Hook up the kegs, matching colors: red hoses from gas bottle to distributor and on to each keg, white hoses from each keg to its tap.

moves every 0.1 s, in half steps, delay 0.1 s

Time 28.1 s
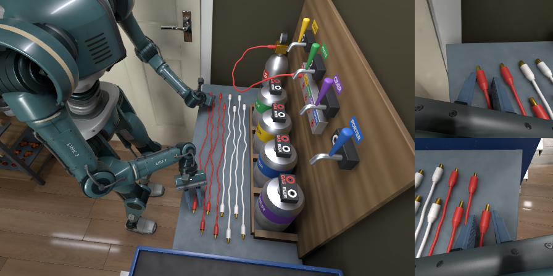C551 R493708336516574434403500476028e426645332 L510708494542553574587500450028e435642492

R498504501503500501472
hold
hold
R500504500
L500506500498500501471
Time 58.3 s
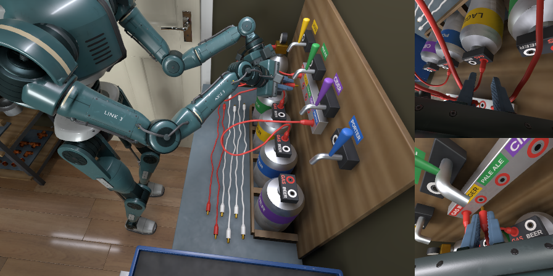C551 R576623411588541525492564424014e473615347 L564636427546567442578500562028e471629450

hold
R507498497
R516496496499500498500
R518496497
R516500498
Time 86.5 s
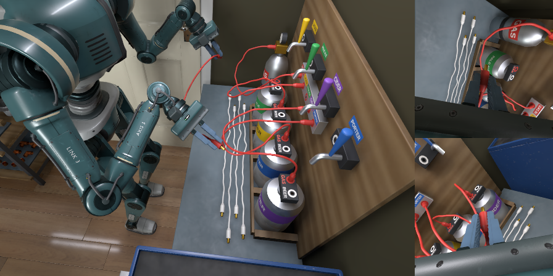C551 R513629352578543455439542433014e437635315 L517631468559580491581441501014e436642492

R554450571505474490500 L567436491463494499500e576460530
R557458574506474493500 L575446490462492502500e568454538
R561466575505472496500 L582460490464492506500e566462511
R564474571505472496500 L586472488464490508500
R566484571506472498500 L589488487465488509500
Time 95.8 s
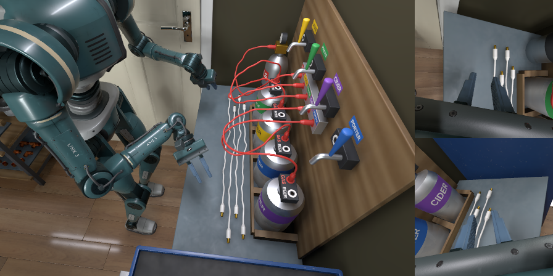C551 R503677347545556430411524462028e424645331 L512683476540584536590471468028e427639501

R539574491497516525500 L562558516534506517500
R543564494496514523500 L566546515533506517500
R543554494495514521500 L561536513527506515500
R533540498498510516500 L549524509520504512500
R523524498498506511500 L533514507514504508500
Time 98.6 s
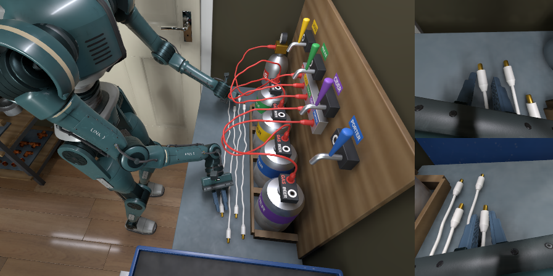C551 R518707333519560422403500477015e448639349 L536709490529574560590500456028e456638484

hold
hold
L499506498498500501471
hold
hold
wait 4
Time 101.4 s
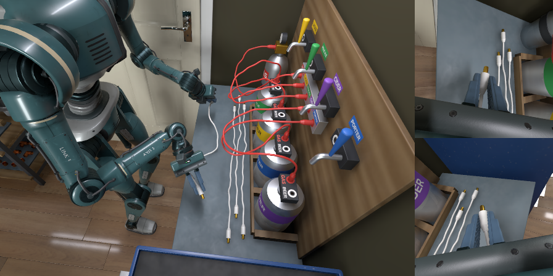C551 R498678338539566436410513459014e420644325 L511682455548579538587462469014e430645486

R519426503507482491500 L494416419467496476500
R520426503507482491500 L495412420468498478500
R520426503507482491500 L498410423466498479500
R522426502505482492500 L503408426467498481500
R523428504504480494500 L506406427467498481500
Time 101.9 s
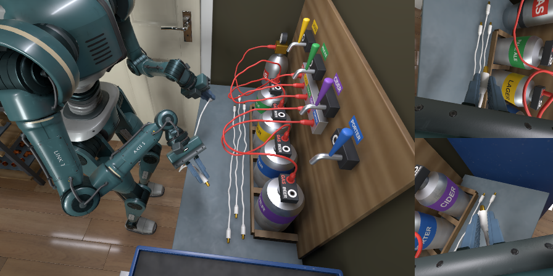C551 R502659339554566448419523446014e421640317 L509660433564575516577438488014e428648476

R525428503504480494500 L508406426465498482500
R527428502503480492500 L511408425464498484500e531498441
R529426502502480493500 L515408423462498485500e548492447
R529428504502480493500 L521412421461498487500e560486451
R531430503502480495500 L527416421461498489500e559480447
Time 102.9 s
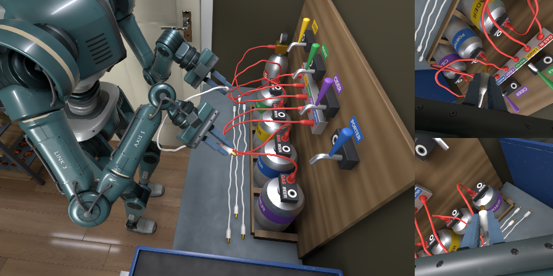C551 R518621341576560475447533422014e437630307 L521614391579557475561432539014e454640448

R557450497499480496500 L569476413463490510500e554454462
R562456495499478496500 L577494416465488514500e566448481
R567464495499478498500 L582510423467486515500e567446489
R568470493497478499500 L583530431469484519500e559446492
R570476492497480497500 L581546443471482520500e552448495
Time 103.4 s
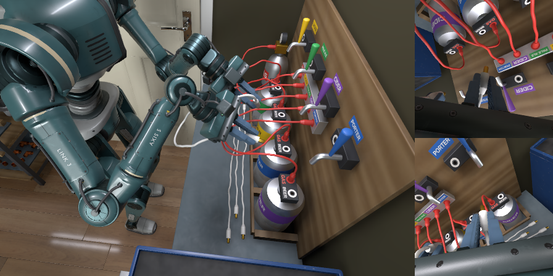C551 R534608340580558489464533413014e447623305 L540610368576554465561455565014e469627439

R571482489497480497500 L579564461474480521500e536458492
R573488489499480498500 L577580476475478523500e523466489
R573490489499480498500 L571588496476476522500e515474490
R571494489497480499500 L565590511478474521500e508480488
R567496489497484499500 L552584523482474520500
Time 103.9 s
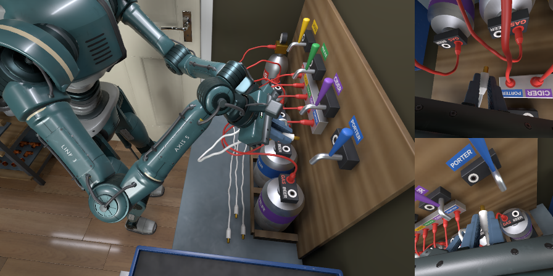C551 R553604337582557503481532407014e455616305 L560626358572561466553484583014e478616436

R560498489498490501500 L540572525486478518500
R545500493500496500500 L528550523492484512500
R529500497 L517532517495490508500
R513500499 L508516510
hold
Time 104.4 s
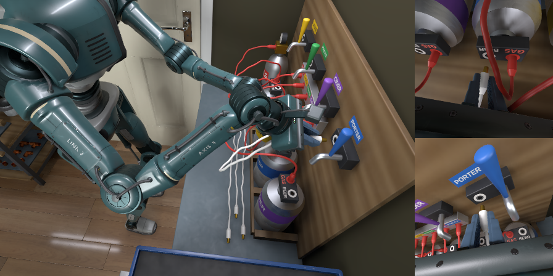C551 R567603335582557510490531405014e461610308 L569642363569567471539500592014e479613433

R500500500
hold
hold
L500502500
L500502500
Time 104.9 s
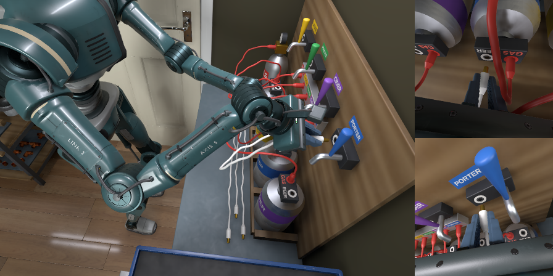C551 R567603335582557509489531405014e462610308 L569642363568567471539500592014e479612433

hold
L502502499
hold
hold
hold
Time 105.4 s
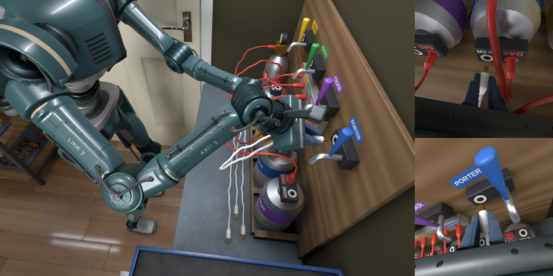C551 R567603335582557509489531405014e462610308 L569643363568567471539500592014e479612433

hold
hold
hold
R506498500498498501500 L497510499500498500500
R513498501 L494516500
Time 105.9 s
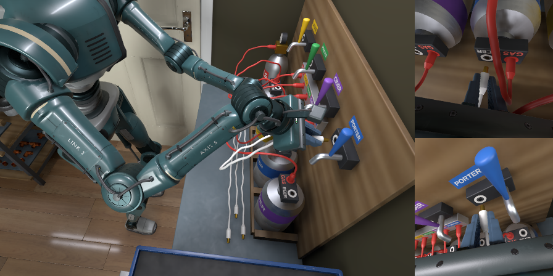C551 R567603335582557509489531405014e462610308 L569643363568567471539500592014e479612433

R515498500 L496520500
R515500500 L500516500
R518500497 L499518498
R519500499 L499518498
R513500499 L500514500
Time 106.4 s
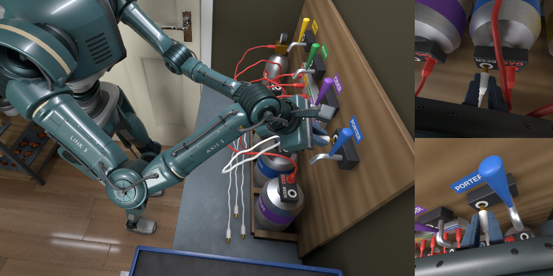C551 R571603335581557510490530405014e464608310 L569647363569567472538500593014e478613432

hold
hold
hold
R512502497 L501522504501500502500
R520502496501502497500 L500534506502500506500
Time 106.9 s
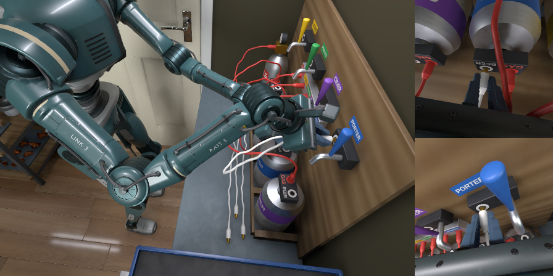C551 R572603335581558510490530405014e465608310 L568648363569567472538500593014e478614432

R526502496500502496500 L500548511504498509500
R530500495 L501554514506496510500
R534500493500502494500 L500566517508496514500
R538502492 L500576522508496516500
L500574522508496516500
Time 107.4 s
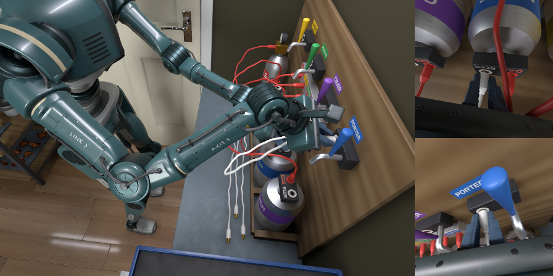C551 R574603334581558510490530405014e467607312 L568650363569566472538500593014e478613431

L499566520
R519500495 L499548513507498512500
R509500496499500498500 L498528507503500507500
R506500498500500500500 L500514504501500504500
R502500499 L500504500501500502500
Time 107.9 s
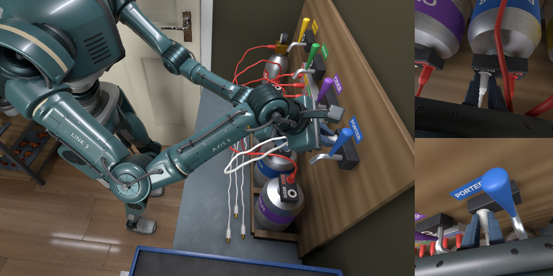C551 R574603334582557509490530405014e467607311 L568650363569567472538500593014e477614432

R500500500500500500500 L500502500500500500500
Re502504506
hold
hold
hold
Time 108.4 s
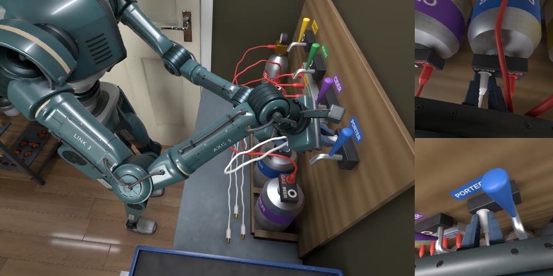C551 R574603334581557510490530405014e467608312 L568650363569567472538500593014e477615432

L500502500
R500500500
hold
hold
R499500498500500500514 L500502500500500500514
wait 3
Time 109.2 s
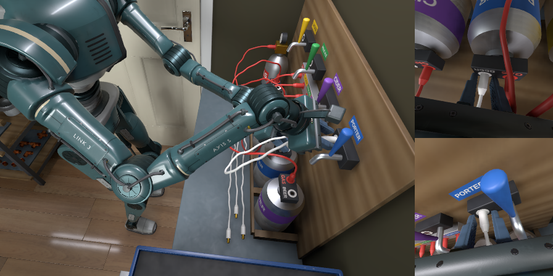C551 R574603334581557510490530405028e466607311 L568651363569567472538500593027e477615432

R496498500 L496496501
R489494498 L491490504
R473486496 L480478508500502500500
R456480491 L464462512502506499500
R439476487 L446446517504514499500e491534544
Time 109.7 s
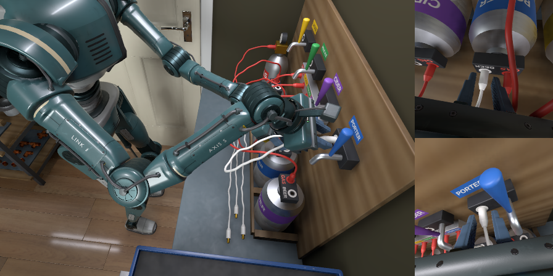C551 R570601334581557509490530405028e465608310 L565647364569567471539500592028e476617434

R426478482500502500500 L437432520506522498500e495532553
R418484478498506501500 L432424524507530497500
R417492474499512503500 L430420523509534496500
R417498470498518501500e449514468 L428420524513536495500
R417504468498522501500e448516471 L427422527517536493500
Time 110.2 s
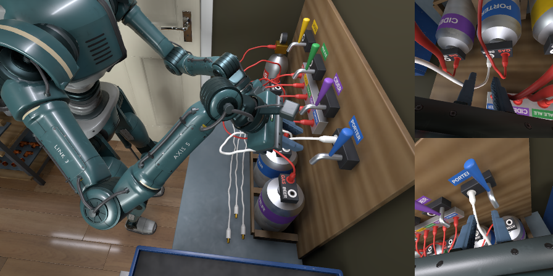C551 R550596328582558504484529406028e454610300 L549628370563567460559493580028e475624447

R413510470496524501500e445514470 L415424535519534495500
R409512471496524501500e442512473 L403424544521530494500
R409520475496522501500e439512476 L395438556524524495500
R420536476496522501500e436514480 L417464558527522492500
R433554477497524503500 L435506558530522495500
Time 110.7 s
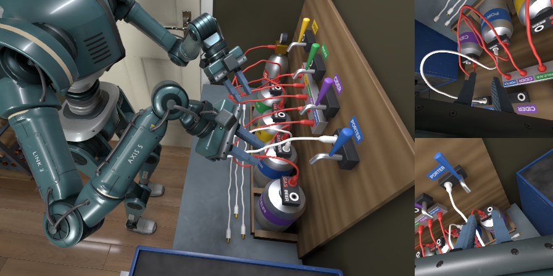C551 R528600320580558485465526410028e439614292 L528611381555570454579474555028e479623458

R437560482497524503500 L438536561531520497500
R437564488497524503500 L442562561533518496500
R446570493497524503500 L453582557535518497500
R455578496497524503500e458530514 L463594553536518499500
R460582501498522505500e464536523 L466598550537516501500
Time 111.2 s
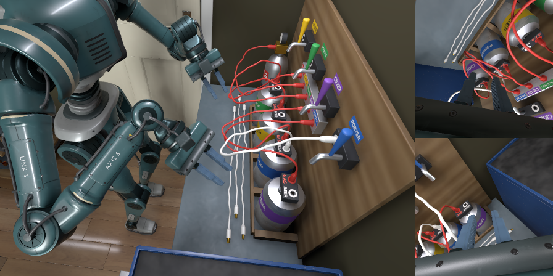C551 R512617317574559467446523419028e423619290 L514625396551579466586458530028e476626472

R465582505498522505500 L470598548537512501500
R470584505495522504500 L474600549537512503500
R477586507495522504500 L479600551536512503500
R480586508496522506500 L484600551536510505500
R485586510496522506500 L489598554536510505500
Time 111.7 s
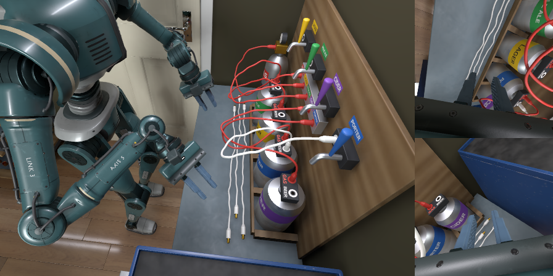C551 R504639318563560451430518431028e416628297 L506651409547588488588453504028e469629485

R489588511496522506500 L494596556539510506500
R494588511496522506500 L502594561537508507500
R497588510497522508500 L510592565538508509500
R506584509497522508500 L522586567536508510500
R512584508496522506500 L531578569536508510500
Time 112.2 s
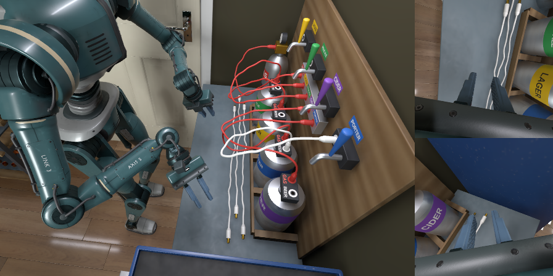C551 R502663320548561437416512447028e416637308 L507676425541590516591462481028e466629490

R518582508496520506500 L541570572536508510500
R524580508496520506500 L551560575537508511500
R532576505496522506500 L559550574535508512500
R540574504497522508500 L567540573535508512500
R546566501497518508500 L570528569535508512500
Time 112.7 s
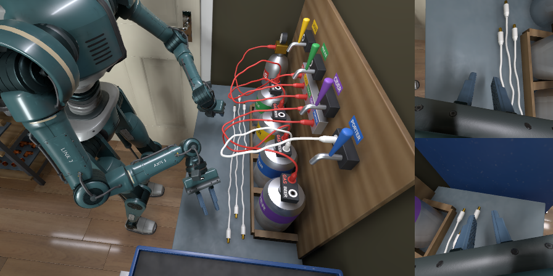C551 R509684322531561427407505465028e425642323 L520693445534584542591480464028e469627488

R549556498496516506500 L567518562533508513500
R543542496497512503500 L556510551526506511500
R533528496499508503500 L542506535518504508500
R518516497 L523502521512502504500
hold
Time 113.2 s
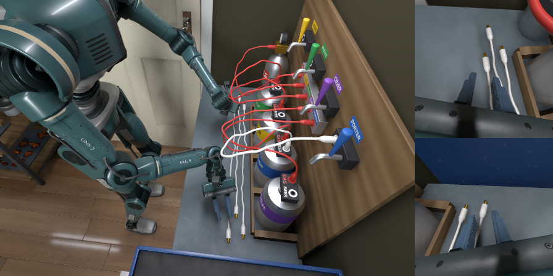C551 R520696322519560422403500476028e442641337 L534697458529575559590499457028e476624480

R500502500
L500500500
hold
R502504495 L504504505
R505508485 L509510512
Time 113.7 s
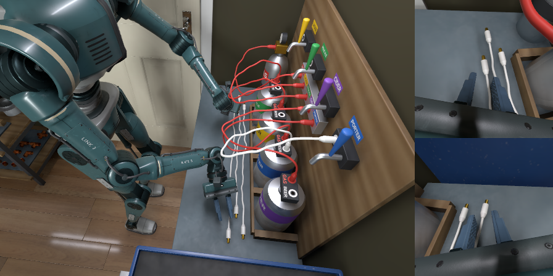C551 R520696321519560422403500476028e443640338 L535697459529574560590500457028e477624479

R508516471 L516520524
R511524457 L523530536501502502500
R512530453 L521534537
R511532461 L513534527
R506530476 L504530516
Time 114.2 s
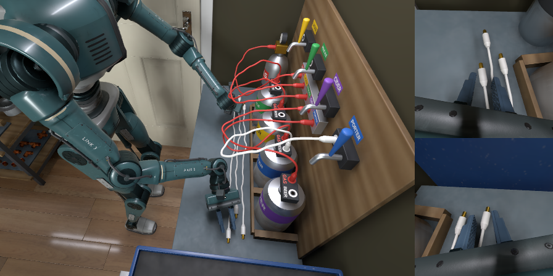C551 R522702312519560422403500476028e446639336 L539704466529574560590501456028e476624478

R503526490 L498526507
R500522500 L496520501
R501516502 L496514500
R503510501 L496516500
hold
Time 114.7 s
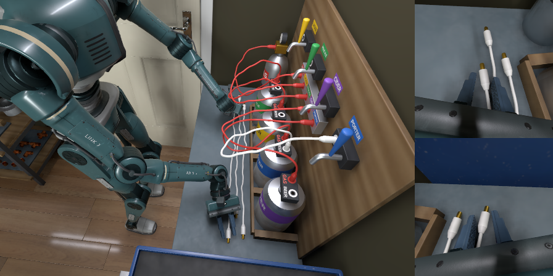C551 R523707310519560422403500476028e449637339 L539708468530574561590499456028e476625475

hold
R502506499501500502472
L496516500
hold
hold
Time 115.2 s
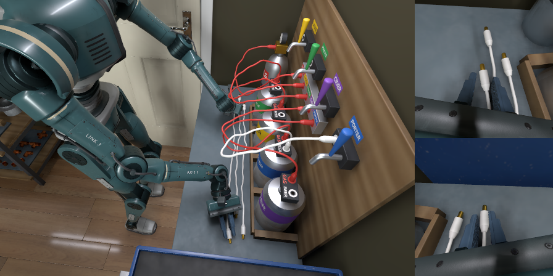C551 R524707311520560422403500476015e450637339 L539708468531573561590499456028e476625475

hold
hold
L496516501498500505472
hold
hold
L498510501
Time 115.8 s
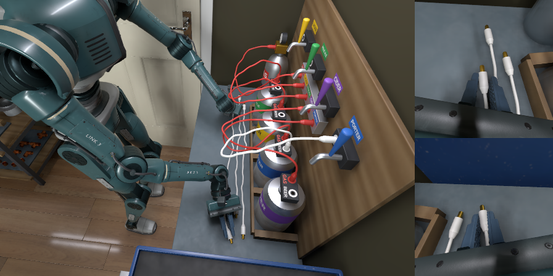C551 R523707311520560422403500476014e450637339 L539708468530574561590500457016e475626475

hold
hold
hold
hold
R494498500 L497502499
R487486501 L489492498
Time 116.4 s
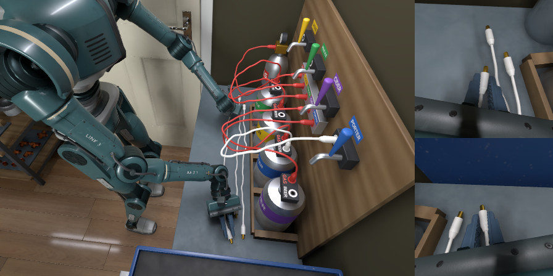C551 R523707311520560422403500476014e450637339 L539708468529574561590500457014e475626475

R478466504500500500500 L469476497
R463448510 L449462496497500499500e490490562
R443444520 L430462485492498497500
R432446529500500500500 L416468473487496494500
R426452542501498497500 L412474455479492491500
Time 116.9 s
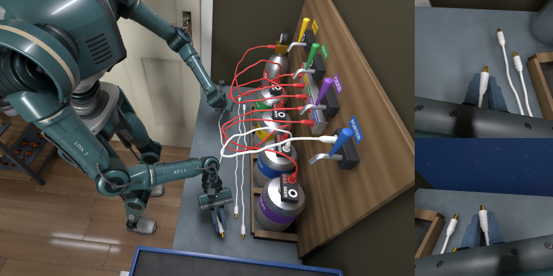C551 R514697314520560423403500475014e438641331 L527701465530576557590497457014e473624487

R429456556503496492500 L417474440474490489500
R441458570505490485500 L432468426470490488500
R458456581505486481500 L446458418467490487500
R477448584506484478500 L462444418465488488500
R493438582508482477500 L472432423465488488500
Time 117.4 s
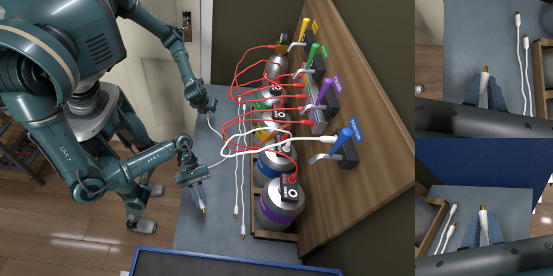C551 R499684331533560427406512467014e421645327 L508692447535585539592477468014e465627495

R505428578509480475500 L482420432464490490500
R511422571508480476500 L488410442464490490500
R515416565505480474500 L494402453466488490500
R519410559505480474500 L497400460467488492500
R522408556505478474500 L503398464465488492500e514486508
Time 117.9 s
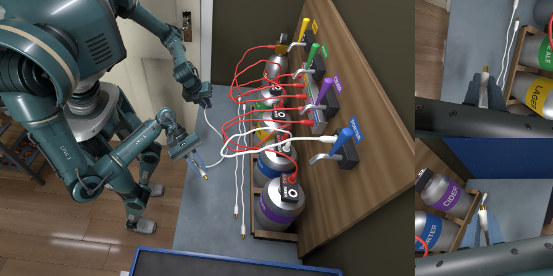C551 R501664350558554440419535453014e418645329 L505668431540590514591461488014e464627497

R523406553505478474500 L505396470465488492500e515484505
R525406553504478477500 L509394475466488494500
R529406553502478478500 L515394479466488494500
R534408555500476478500 L521394483466486494500
R537410556498476479500 L528396489466484496500
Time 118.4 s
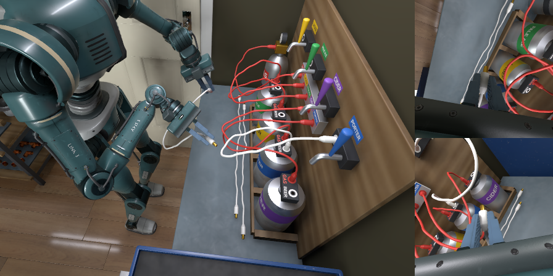C551 R508639364579541455439552440014e424645330 L507640425546588490589456512014e468623497

R540414559496474480500 L540400493467484498500e533464507
R546418562495472483500 L551406499467484498500e530458512
R551426564495470487500 L567418506467482498500e521470509
R556434566493470494500 L578434513466480500500
R561444568489470500500 L590456521468478502500
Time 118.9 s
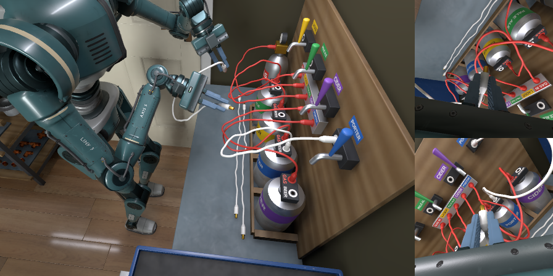C551 R519618380593527476464557426014e438641335 L520616424550582472584462539014e475616498

R566452571487470505500 L598476526470476501500
R570460569489472511500 L600498530472476500500
R574468568491474514500 L599518532473474502500
R577476566490474519500 L596536536473472502500
R580482563490476523500 L593550535475470503500
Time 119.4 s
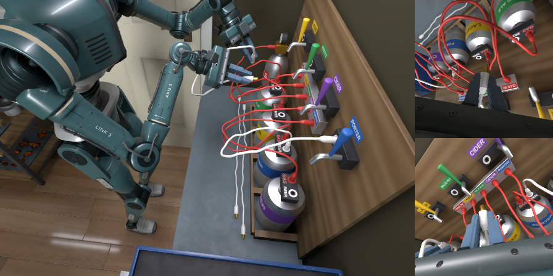C551 R538606398594534497480546414014e457632344 L546613432555574462573478565014e475616498

R583488558492478524500 L586562533479468502500
R588492554494480524500 L581570531481468501500
R590496544495482521500 L573576527482468503500
R590498533497486519500 L570576524484468502500
R585500519498490511500 L560572517487472501500
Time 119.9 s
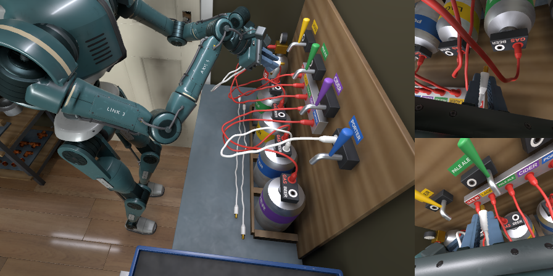C551 R561603413585552511489537408014e473615355 L568630440564569466552495585014e472621494

R574500508498496507500 L550562513491476499500
R552502501 L533546508496486500500
R532502498 L519530503497494499500
R516504498
L502504499
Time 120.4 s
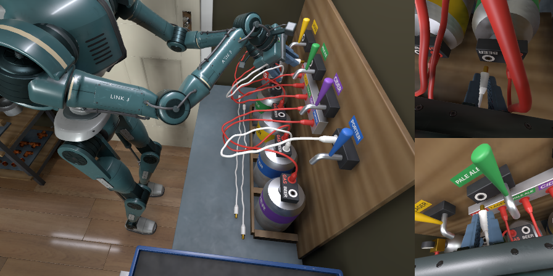C551 R575603415582556513490536407014e479603361 L577643443569567471539500592014e473624487

hold
hold
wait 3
R502502499 L500498500
hold
hold
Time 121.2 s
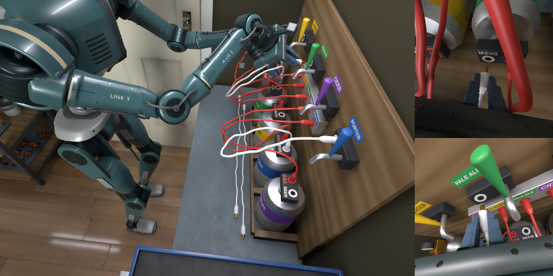C551 R576604415582556513490536407014e480603362 L578643443569567471539500592014e473624487

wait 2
R508496499502498499500 L502508499501498502500
R516494498 L503518501
R518496497 L503520501
R517500500 L501518502
R519500499 L500518500
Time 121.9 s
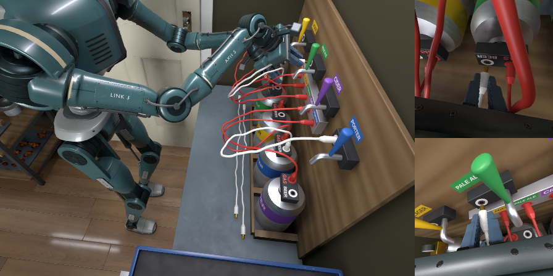C551 R578603414582556514491537407014e480601362 L578645443568567472538500592014e473625486

R518500497 L500520500
R510500498 L500514500
hold
hold
hold
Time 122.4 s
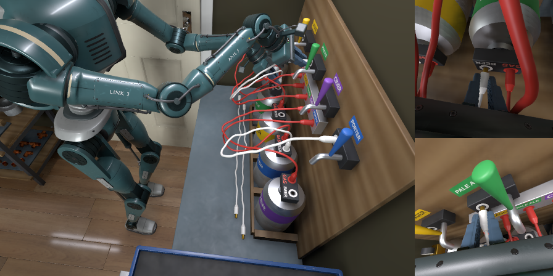C551 R581603414581556514491537407014e481598363 L578648443569567472538500592014e472626486

R516500496499502498500 L500520500501500504500
R523502493 L498532501502498506500
R531502490500502496500 L497546503502498510500
R534504487500504494500 L495556504503500512500
R539504485 L494564507506500515500
